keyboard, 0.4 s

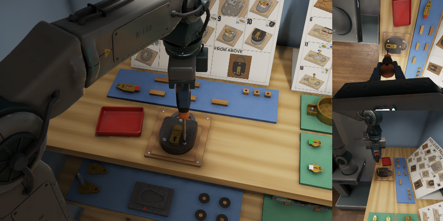R 9 520 498, 1 100 0, 9 0 100, 31. Camera 1584, -4 75 66, 100 6 0

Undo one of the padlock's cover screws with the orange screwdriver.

> a2 f1 w2 q50 x31
